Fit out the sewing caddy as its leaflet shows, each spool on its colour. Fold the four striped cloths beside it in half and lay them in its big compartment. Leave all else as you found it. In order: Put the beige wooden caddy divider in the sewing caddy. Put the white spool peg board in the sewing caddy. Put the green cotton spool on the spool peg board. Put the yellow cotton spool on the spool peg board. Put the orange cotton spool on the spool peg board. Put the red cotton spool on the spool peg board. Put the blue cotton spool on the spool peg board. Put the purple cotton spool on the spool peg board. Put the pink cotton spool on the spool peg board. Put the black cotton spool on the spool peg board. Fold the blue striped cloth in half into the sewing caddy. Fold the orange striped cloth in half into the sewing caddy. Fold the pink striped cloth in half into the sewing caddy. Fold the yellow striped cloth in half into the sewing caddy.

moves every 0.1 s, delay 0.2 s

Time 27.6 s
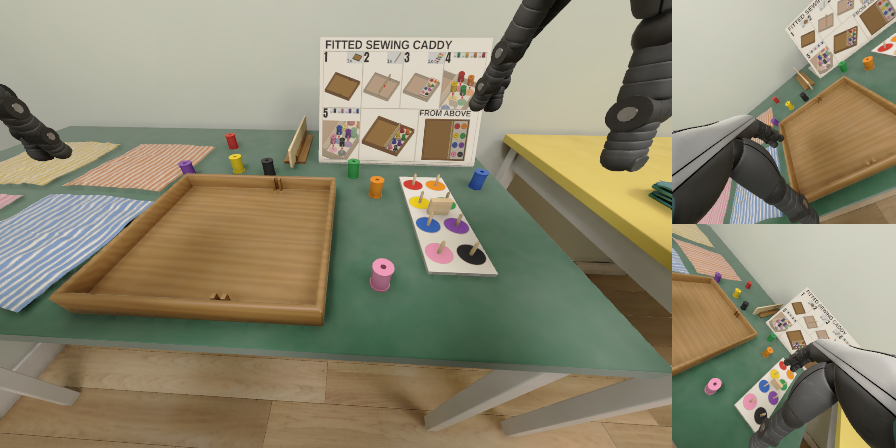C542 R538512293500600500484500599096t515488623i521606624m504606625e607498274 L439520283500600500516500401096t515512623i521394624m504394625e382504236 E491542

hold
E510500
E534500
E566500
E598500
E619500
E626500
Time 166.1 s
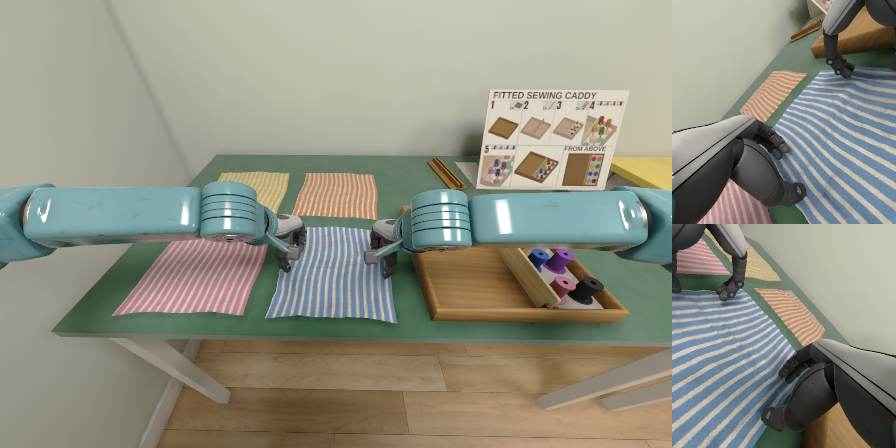C542 R525597327500600497484503599048t515515624i521578625m504579625e601540288 L477597330500600497473498404048t515484624i521422625m504421625e400540286 E500542

R500506500 L500506500
R500505500 L500505500
R500504500 L500504500
R500503500 L501503500
R500503500 L501503500
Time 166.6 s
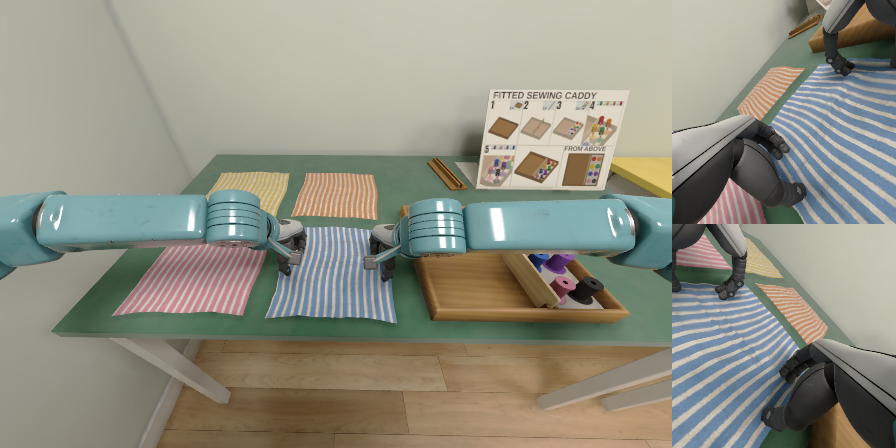C542 R525600327500600497484503599048t515515624i521578625m504579625e601542288 L476600330499600497473497404048t515484624i521422625m504421625e400541287 E500542

R500504500 L500503500
R500505500 L500504500
hold
L500504499
Ri501501501 Li500500501
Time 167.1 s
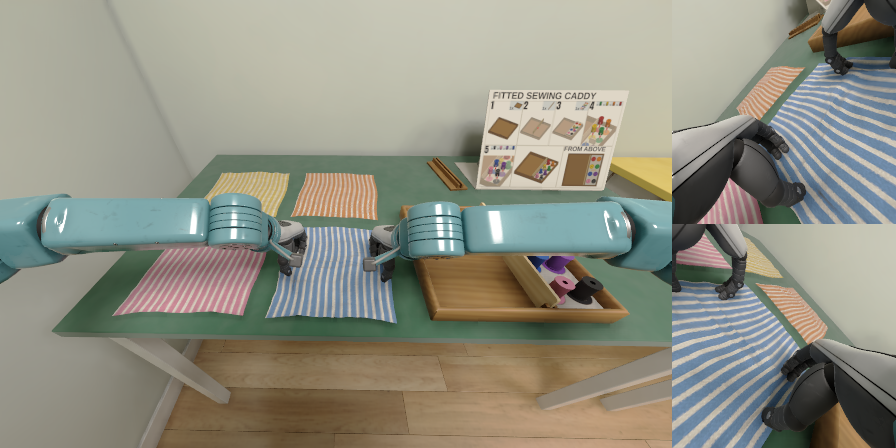C542 R525601328500600498484502599048t515515624i521578625m504578625e601542288 L477601330500600498473498404048t515484624i521422625m504422625e400542287 E500542

hold
Lm500499501
R500505499 Li501500500
R500505499499500500500m499502501 L500504499500500500500
R500504499501500500500 L500504499501500500500
Re499499501 L500504499501500500500i501499500
R500504499i501502500 Le499498500
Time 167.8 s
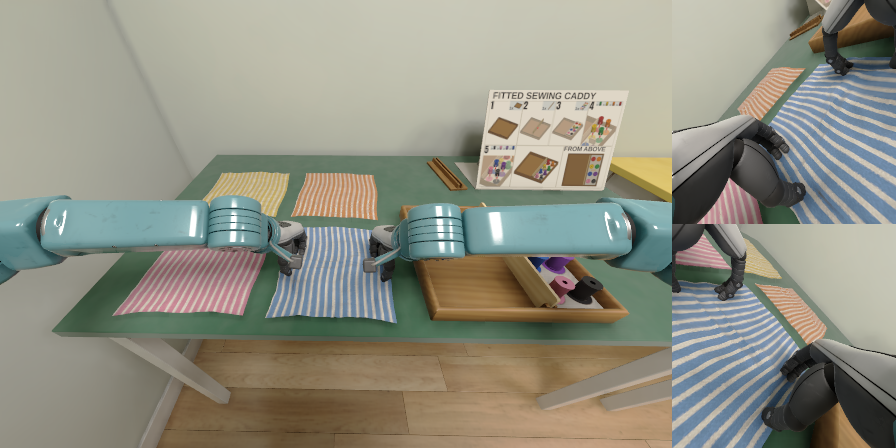C542 R525601328499600499485500599048t515515624i521578625m504578625e601542288 L477601330500600500474500404047t515484624i521422625m504422625e400542287 E500542

Li500499500
Rt500500501m500502501 Lm501498500
hold
Rt500503501i500497500m500498501 Lt500498500i500503500m500502500
R500504500500500500500t500508500i499491500m500492500 Lt500492500i500509500m500509500
Rt500511500i499488500m500488500 Lt500489500i500512500m500512500
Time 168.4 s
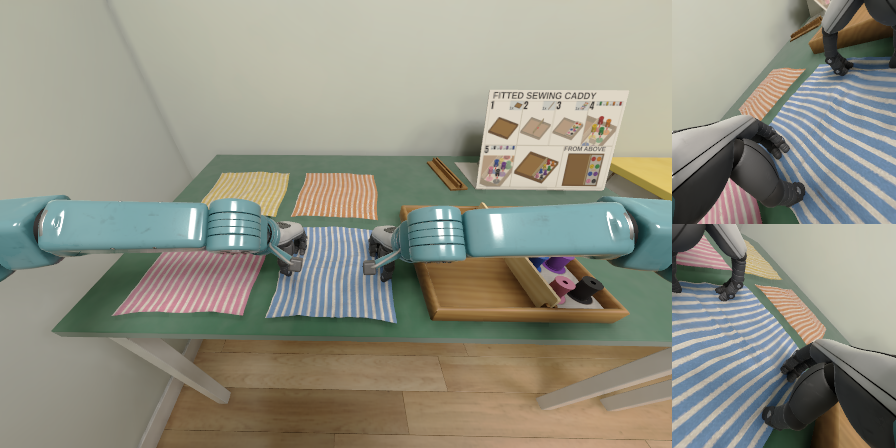C542 R525601327500600500485500599048t515516625i522579626m504578625e601541288 L477601330500600501474501404048t515484624i521422625m504422625e400541287 E500542

Rt500506499i499498499m500498499 Lt500497500i500502500m500501500
Rt501516497i500494498m501496498 Lt501488498i499508498m500502499
Rt502525494i500489497m501494498 Lt502481495i499514496m500504498
Rt502527493i500487497 Lt502479495i499516497m500508498
Rt502520495
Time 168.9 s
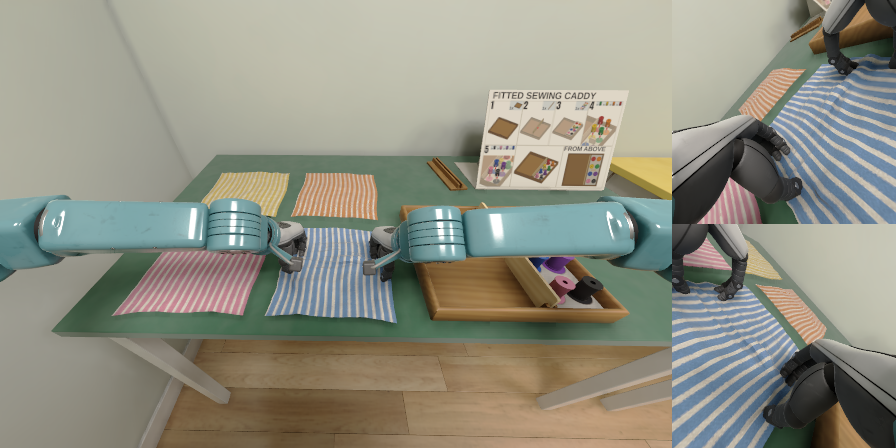C542 R525601327500600500484500599030t515524624i521567624m504570624e601541288 L477601330500600501474501404027t515472623i521431624m504429624e400542287 E500542

Rt501510497i500494499m500495499 Lt500492498i500507499m500506499
Rt500503500 Li500504499m500506499
Rt500499502i500499501m500496500 Lt498516505i501491503m500499502
Rt500497502i500500501
Rt499495503i500502501m500499501 Lm500496503
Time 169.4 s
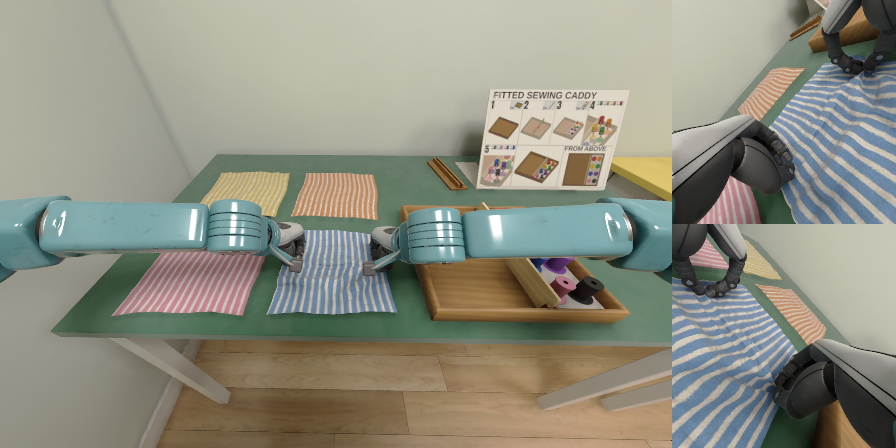C542 R525601327499600501484499599002t516544619i521558622m505563623e601542288 L477602330500600500474500404002t517456619i521443622m504437623e400542287 E500542

Rt499494502i500502501 Lt500508502i500492502
R500500501t499495502 L500501501t500507502i500493502m500497502
Lt500507502i500493502
R500501500i500501501 Lt500506501i500494501m499497502
Rm499499501
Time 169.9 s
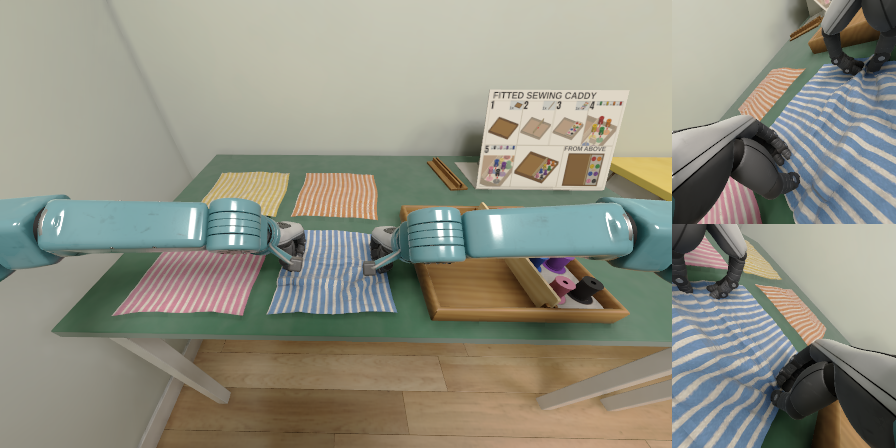C542 R525601327499600500485499599008t516538622i521560624m505562624e601542288 L477601330500600500474500404023t515472624i521434626m504434625e400541287 E500542

L500502500m499497501
Lm500497501
Lt500502500i500498500m500496501
Rt501504499i500496499m500498499 L499501501t500507500i500493500m500491500
R501503499t501511496i500492497m500495498 L498499501501500500500t500508500m500490500
Rt502515495i499490497m501494498 L498498500i500493500m500490500
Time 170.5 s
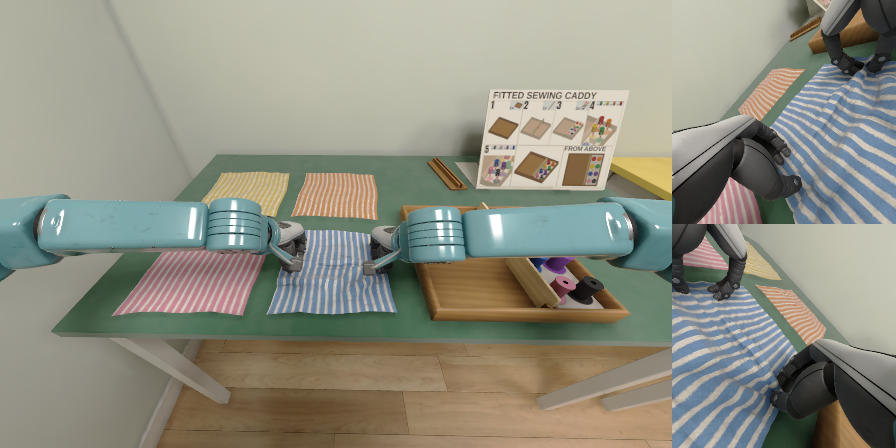C542 R525601327499600501484499599008t515537623i521560625m504561625e601542288 L477601330500600500474500404028t515475625i521430626m504434626e400541287 E500542

Ri499492497 L499498498t500501500i500499500m500497500
L500498496t500497500i500503500m500502500
Rt501510496i500491497m500497499 L500500496i500504500m500504500
Rt501511496 L500501496
L500502497i500502500
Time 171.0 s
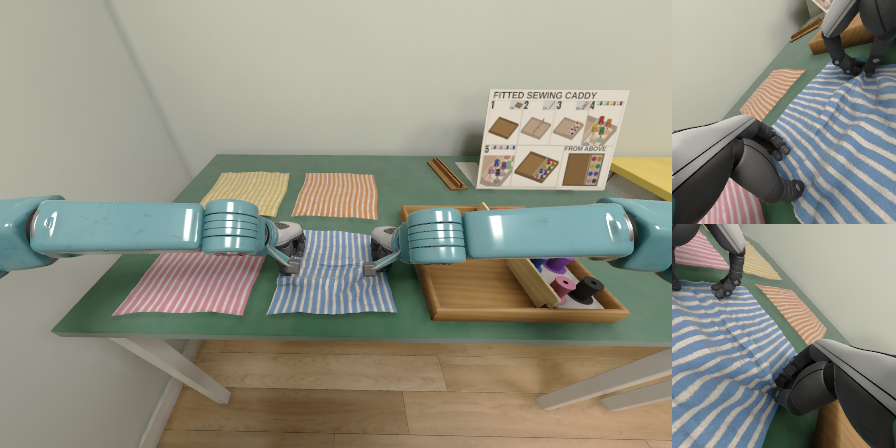C542 R525601327499600501484499599000t516543621i520557624m505557623e601542288 L476600328500600501473501404039t515480625i521426626m504426626e399541286 E500542

Ri500490497 L500503499
Rt501511495m500497499 L500504500
Rt501512495 L500505500
Ri499490496m500496499 L500506500
L499507500
Rt502512495 Lt501499500
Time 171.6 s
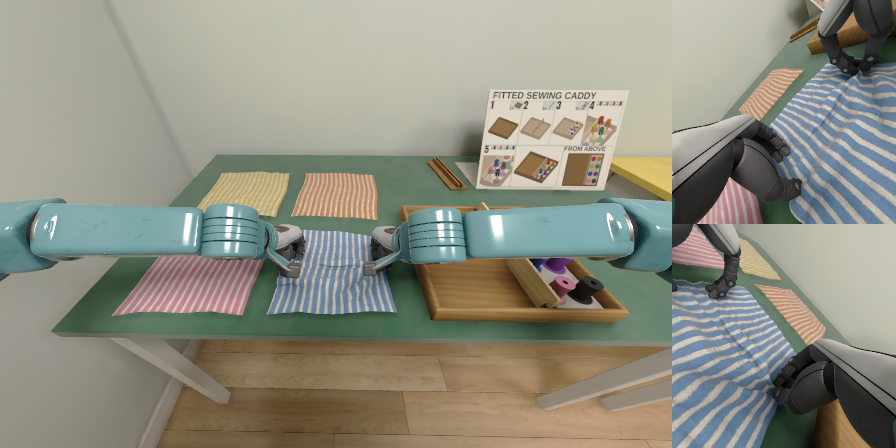C542 R525601327499600501485499599000t515544621i522556624m504555623e601542288 L476601328500600501474501404036t515479625i521428626m504428626e399542286 E500542

hold
Ri499489496 Lm501501500
hold
Lm501501499
Lt501498500i500500499m500501499
Lt500496500i500505500m500505500
Lt500495500i500506500
hold
Lt500494500i500507500m500505500
Lt500498500i500507500m500505500
Li500508500m500505500
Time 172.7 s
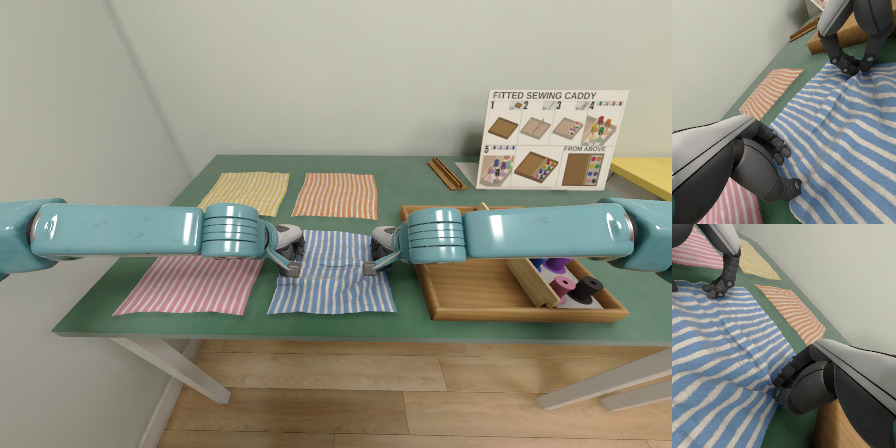C542 R525601327499600501485499599000t515544622i521556624m504555623e601542288 L476601328500600501474501404032t515479625i521432626m505433625e399542286 E500542

L499507500i500503499m500505500
Rt502513495 Lm500505500
Lm500505500
Lm500505500
Rm500496499 Lm499506500
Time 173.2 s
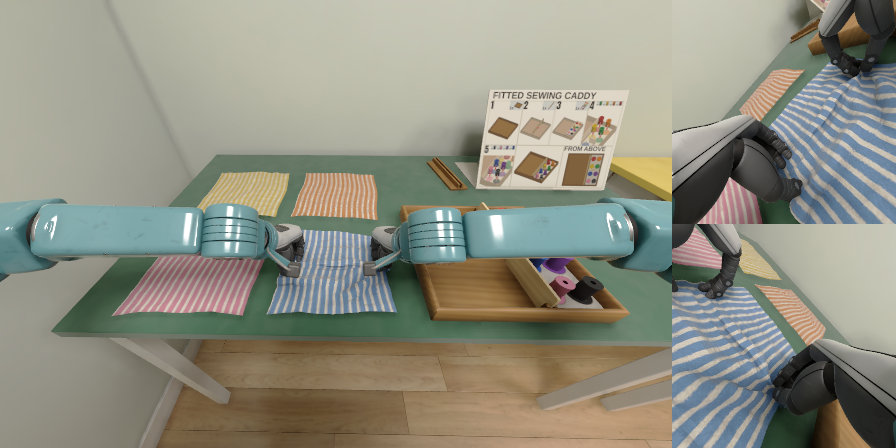C542 R525601327499600501485499599000t515544622i521556624m504555623e601542288 L476601328500600501474501404026t514478625i521436626m505441626e399542286 E500542

Lm499506500
Lm500504500
Ri499488496 Lt501489498i500505498m500502498
Lt502481496i500511497m501504497
Rt502514494 Lt503474493i499515495m501507496
Rm500496498 Li499511497
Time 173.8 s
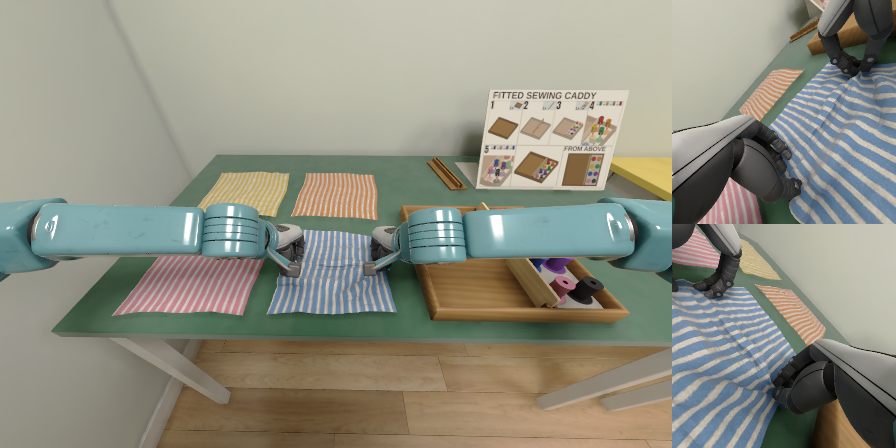C542 R525601327499600501485499599000t515544622i521556625m504554624e601542288 L477601328500600501473501404021t514478625i521438625m504447625e399542286 E500542

Lt502483495
Li500503500m500503500
Li500504499
L500503500t501491498i500505499m500504500
Lt501490497i500506498m500504499
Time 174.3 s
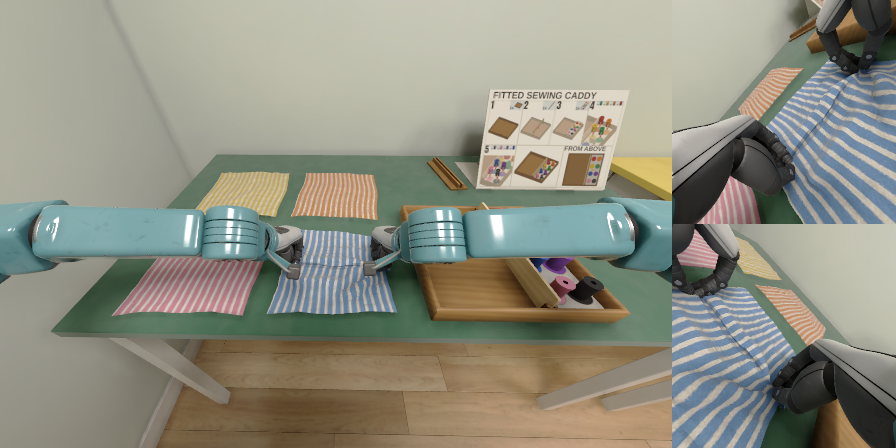C542 R525601327499600501485499599000t515544622i522555625m504553624e601542288 L476602328500600501474501404000t516459621i520449622m505453623e399542286 E500542

Li500507498m500504499
Lt501489496m500505499
L500501499t501494498i500503499m500499500
L500496499t500508502i500489502m499485503
L500493500t499521503i501478502m499474503
L500491501t499524503i501480502m499472502
L500492502i500483501m500482500
L500494503m500491499
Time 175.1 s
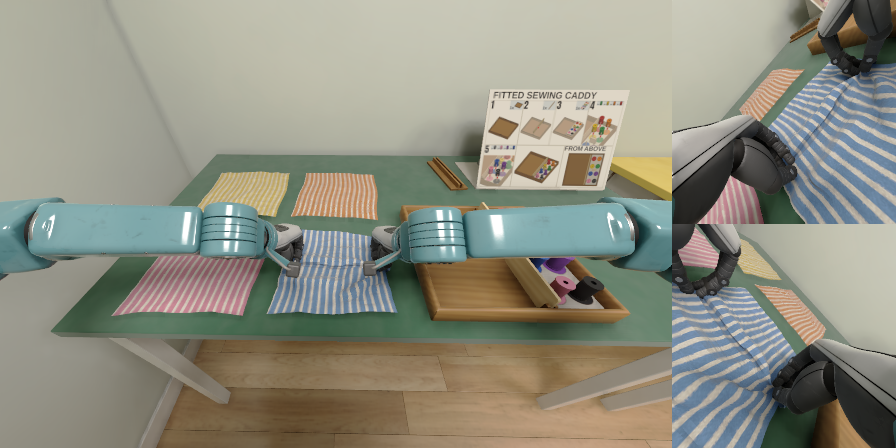C542 R525601327499600501485499599000t515544622i522555625m504553624e601541288 L476599328500600501474501404018t516469624i522436625m504437626e399541286 E500542

L500496504
L500497505
L500498505
L500499504
L500501503
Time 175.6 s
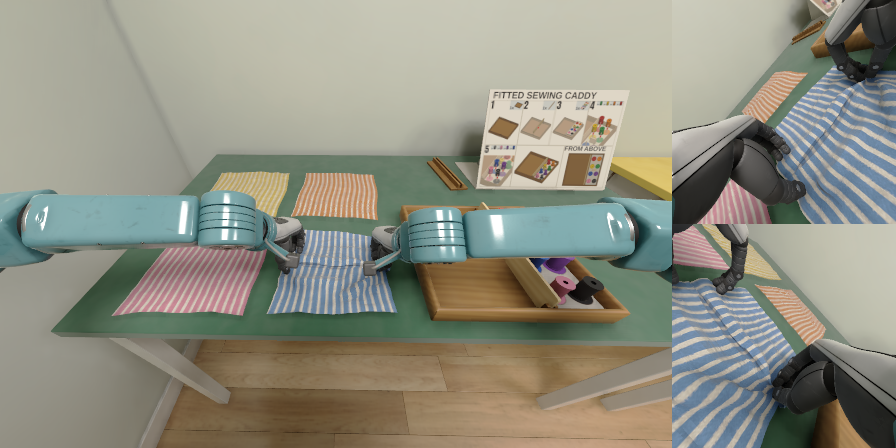C542 R525601327499600501485499599000t515544622i522555625m504553624e601542288 L476597329500600501474501404044t515483625i521424626m504424625e399540286 E500542

L500503502
L500505501
L500507501
L500508500
L500507500e502500501
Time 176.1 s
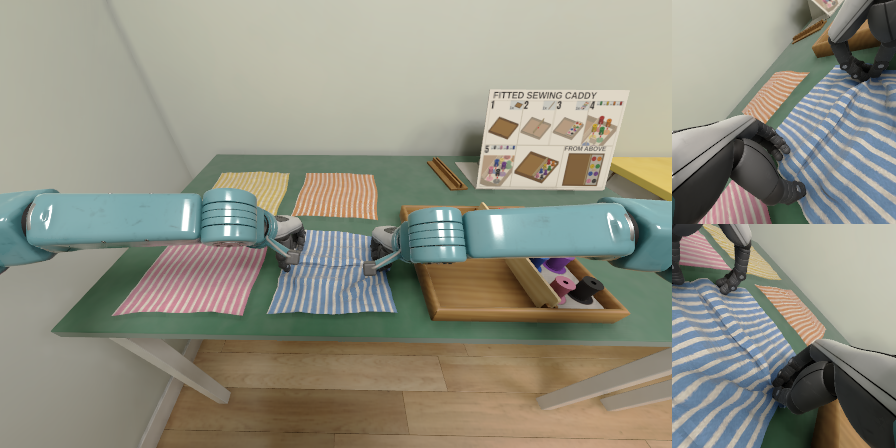C542 R525601327499600501485499599000t515544622i522555625m504553624e601542288 L476598330500600501474501404044t515483625i521424626m504424625e399541286 E500542

L500506500
L500505500
L500505500
L500504500
hold
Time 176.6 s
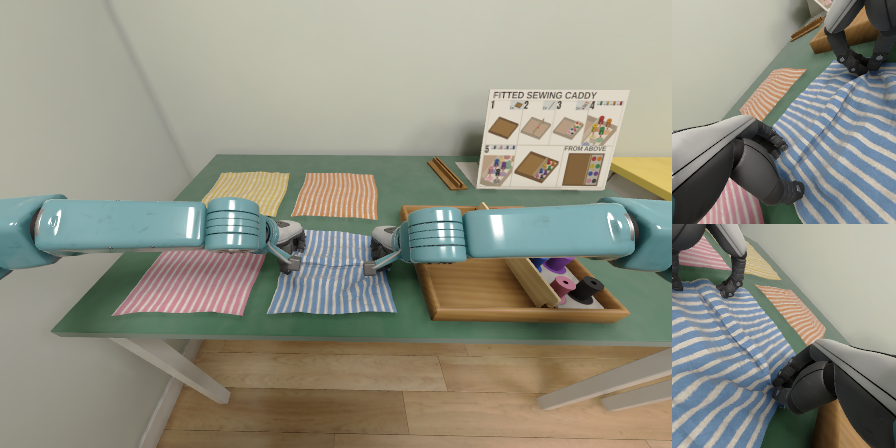C542 R525601327499600501485499599000t515544622i522555625m504553624e601542288 L476601331500600501474501404045t515483625i521424626m504424625e399541286 E500542

L500504500
hold
Lt500499500
hold
Lt500494500i500504500m500504500
Li500506500m500505500
hold
Lt501498500i500506500m500505500
Lt501499500i500506500m500505500
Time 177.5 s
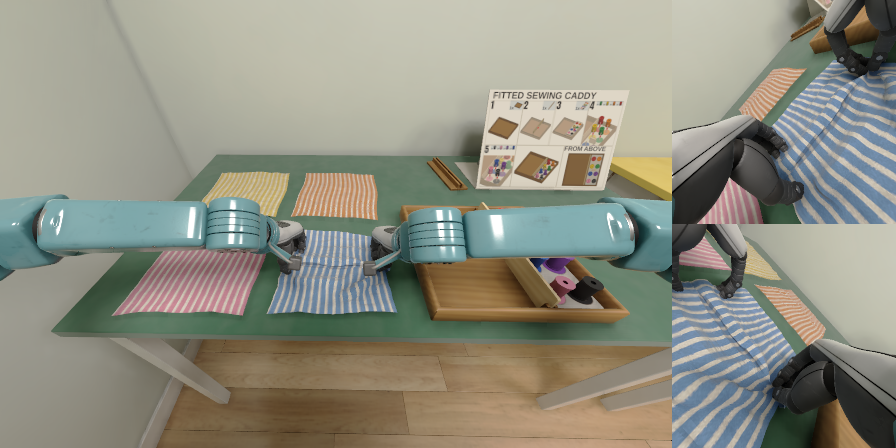C542 R525601327499600501485499599000t515544622i522555625m504553624e601542288 L476601330500600501474501404040t514482625i521428626m504427625e400541287 E500542

Li500506500m500505500
Li500506500m500505500
Li500507499m500505500
Li500508499m500505500
Li500508499m500505500
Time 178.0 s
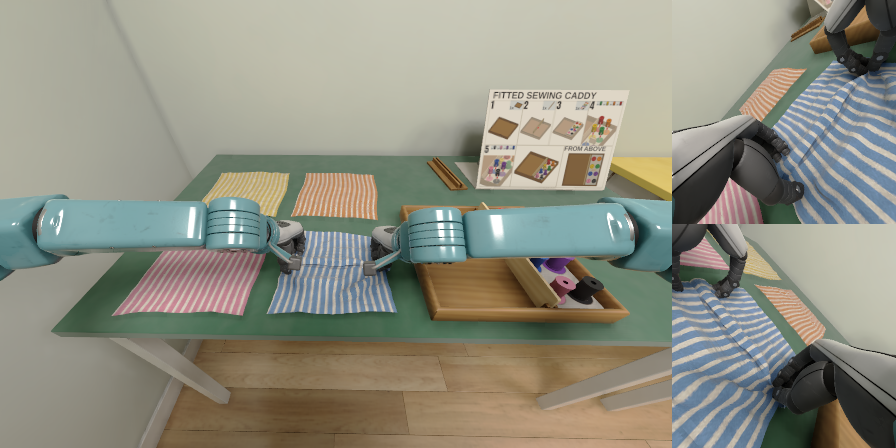C542 R525601327499600501485499599000t515544622i522555625m504553624e601542288 L476601331500600501474501404035t515484625i521434626m504434625e400541287 E500542

Li500505500m500505500
Li500504500m500505500
Li500505500m500505500
Li500505500m500505500
Li500505500m500505500
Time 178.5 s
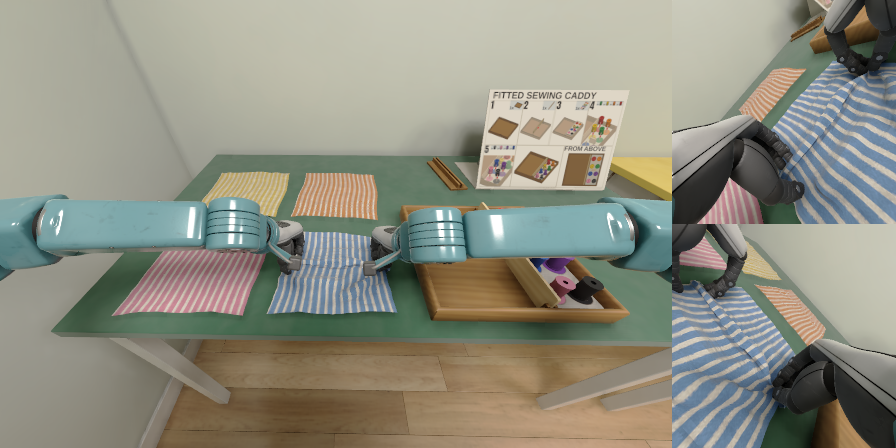C542 R525601327499600501485499599000t515544622i522555625m504553624e601542288 L476601331500600501474501404026t515483625i521443625m504441625e400541287 E500542

Li500505500m500505500
Li500506499m500505500
Li500506499m500505500
Lm500506500
Lt501487498i499504498m500502498
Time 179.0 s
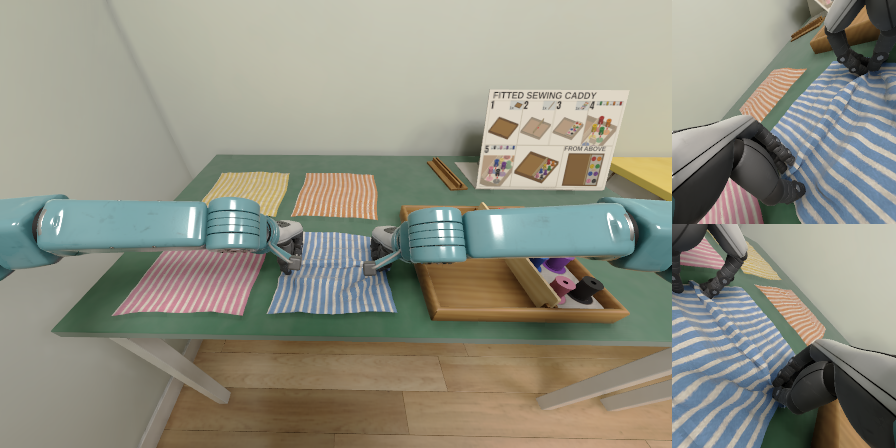C542 R525601327499600501485499599000t515544622i522555625m504553624e601542288 L476601331500600501474501404019t515483625i522450625m504449626e400541287 E500542

Lt501478496i498509496m501505497
Lt502472493i498512494m501507495
Li499508496m501506498
Lt502481495m500505498
Lm500503500
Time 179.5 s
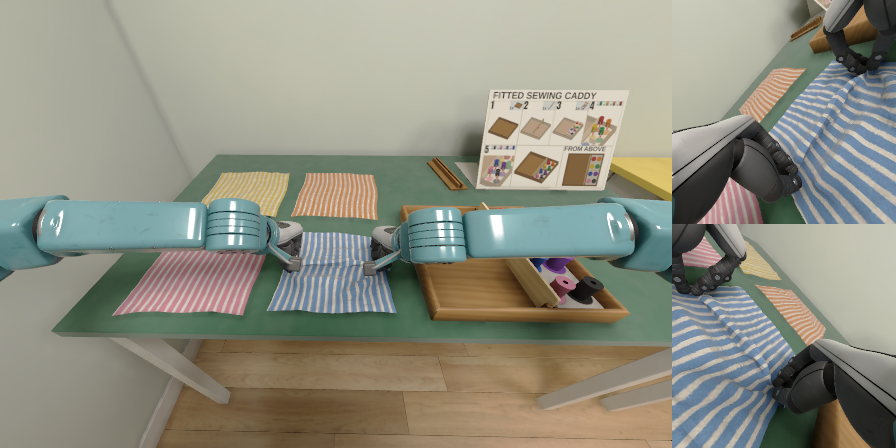C542 R525601327499600501485499599000t515544622i522555625m504553624e601542288 L476601330500600501473501404000t515471623i520461621m505454623e400541287 E500542

Lt503483495
Lt503482495m500502500
hold
hold
Lt503482494
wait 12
R501502500 L500501501
R501500500 L500499501
R500497499 L500496501
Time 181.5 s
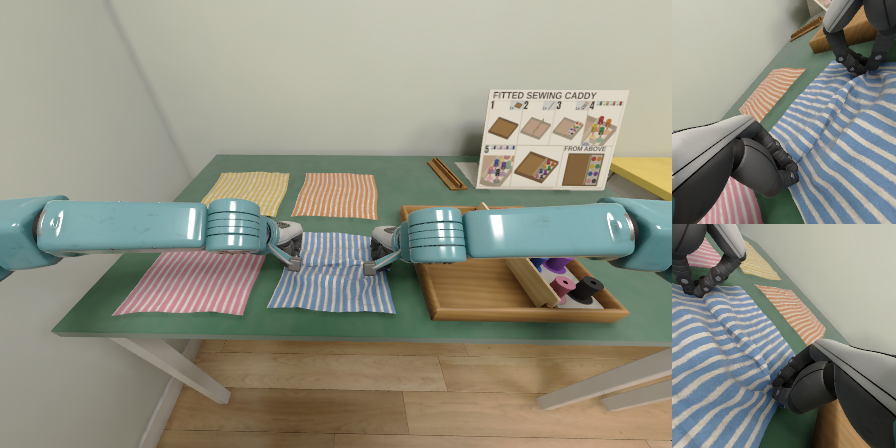C542 R525601327499600501485499599000t515544622i522555625m504553624e601542288 L476601330500600501474501404000t514466623i520459622m504459623e400541286 E500542

R500494499500500499500 L500493500
R500492500 L500492500
R500492500 L500492500
R500492500 L500493500
R500492500 L500493500
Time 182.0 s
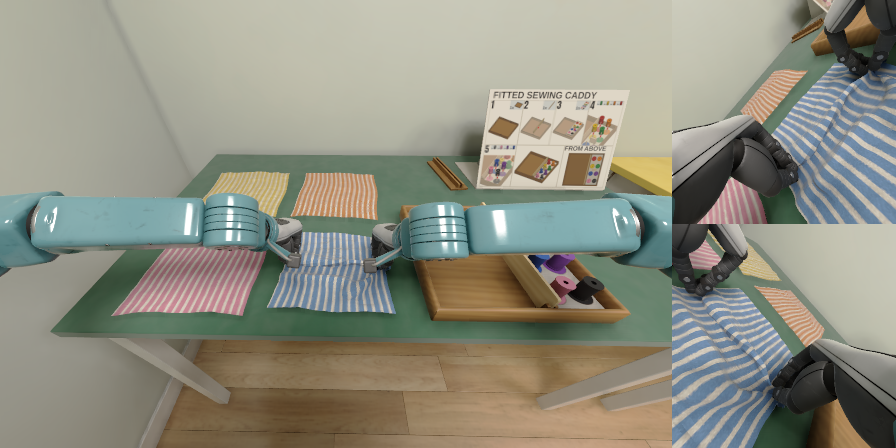C542 R526598327500600501485499599000t515544622i522555625m504553623e601540288 L476598330500600501474501404000t514465623i520458623m504458623e399540286 E500542

R500493500 L500493500i499505497m500498499
R500494501i498488495 L500493500t502486496i499504498m500497500
R500495501 L500495500t501495498i500498500m500495501
R500497500i499488495 L499497500t501503500i502496501m500495502
hold
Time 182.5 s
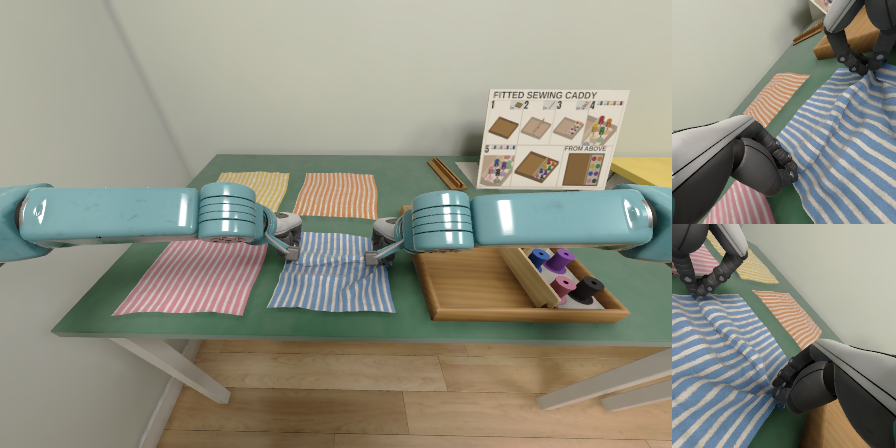C542 R526594327500600501484499599000t515544622i521555625m504553623e601538288 L476594330500600501474501404000t514464623i520455624m504455623e399538286 E500542

L500500500
R500500500 Lt501494498i500503498m500501499
Lt500501501i500497501m500498501
Lt500499502
Lt500505502i500485502m500486501
